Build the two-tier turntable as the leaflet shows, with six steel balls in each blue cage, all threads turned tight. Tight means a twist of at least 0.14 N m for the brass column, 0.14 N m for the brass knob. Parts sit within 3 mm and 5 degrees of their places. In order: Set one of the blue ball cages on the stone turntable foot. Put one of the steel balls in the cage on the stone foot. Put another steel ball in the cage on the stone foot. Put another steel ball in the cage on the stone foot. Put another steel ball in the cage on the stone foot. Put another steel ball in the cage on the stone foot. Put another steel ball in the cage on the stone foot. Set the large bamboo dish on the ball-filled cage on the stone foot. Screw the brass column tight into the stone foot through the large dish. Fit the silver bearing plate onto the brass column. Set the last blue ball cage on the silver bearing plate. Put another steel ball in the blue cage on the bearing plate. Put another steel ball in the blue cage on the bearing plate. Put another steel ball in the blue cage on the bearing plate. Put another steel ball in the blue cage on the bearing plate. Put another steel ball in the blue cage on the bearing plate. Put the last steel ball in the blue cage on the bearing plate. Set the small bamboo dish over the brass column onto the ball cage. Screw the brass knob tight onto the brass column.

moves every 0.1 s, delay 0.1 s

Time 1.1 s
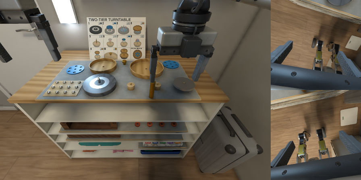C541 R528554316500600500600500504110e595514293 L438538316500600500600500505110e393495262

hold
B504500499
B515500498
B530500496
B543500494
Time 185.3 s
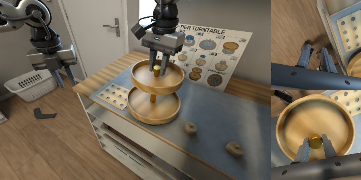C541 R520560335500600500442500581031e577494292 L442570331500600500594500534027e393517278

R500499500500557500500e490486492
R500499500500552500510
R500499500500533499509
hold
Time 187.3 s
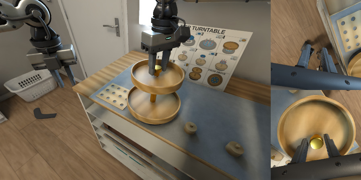C541 R520559335500600500426500433040e581505297 L442570331500600500594500534027e393517278

R500500500500444500500e502507503
R500500500500444500500
R499500500500444500500
R500500500500444500500
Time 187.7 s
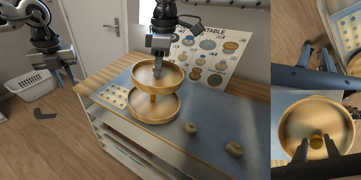C541 R520559335500600500509500400040e582508298 L442570331500600500594500534027e393517278

R501500500500444500500
R500501500500444500500e501506502
R500500500500443500500
R500500500500443500500
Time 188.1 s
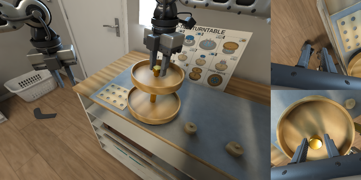C541 R520559335500600500573500431040e582512299 L442570331500600500594500534027e393517278

R500500500499444500500
R500500500499444500500
R500500500500444500500e500504501
R500500500500444500500
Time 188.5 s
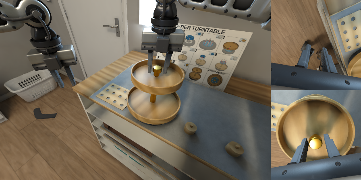C541 R520559335500600499600500507040e582515300 L442570331500600500594500534027e393517278

R500500500500444500500
R500501500500447500500
R500500500500466500500
hold
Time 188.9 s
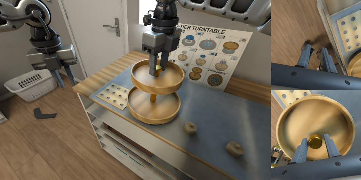C541 R520559335500600500566500575040e582517301 L441570331500600500594500534027e393517278

hold
R500500500500500500483
hold
hold
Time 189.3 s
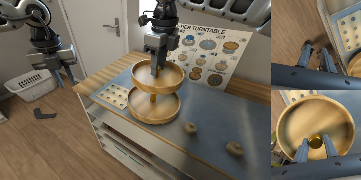C541 R520559335500600499563500578031e582517301 L442570331500600500594500534027e393517278

hold
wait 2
R500500501500523500500
R500500501500547500500e500493498
R500500501500556500500
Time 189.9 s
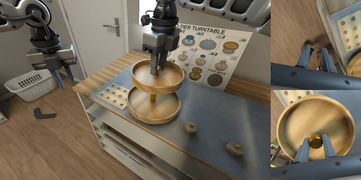C541 R520559335500600499589500545031e582516301 L442570331500600500594500534027e393517278

R501500501500556500500
R501500501500557500500
R501500501500557499500e500491497
R501500501500557499500
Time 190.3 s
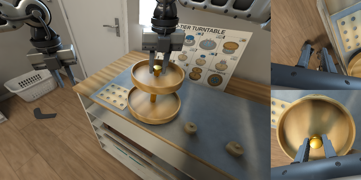C541 R520559335500600499597500475031e582513300 L442570331500600500594500534027e393517278

R501500501501557499500
R501500501500557499500
R501500501500557499500e499490496
R501500501500557499500
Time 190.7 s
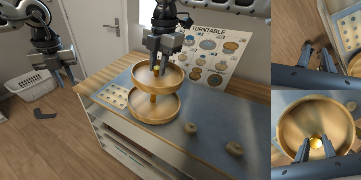C541 R520559335499600500547500412031e582510299 L442570331500600500594500534027e393517278

R502500501500557499500
R502500500500557499500
R502500500500557499500e498489496
R501500500500557500500
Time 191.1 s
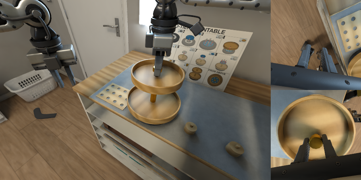C541 R520559335500600500466500406031e582506297 L442570331500600500594500534027e393517278

R501500500500557500500
R501500500499557500500
R501500500499557499500e496488495
R501499500500557499500
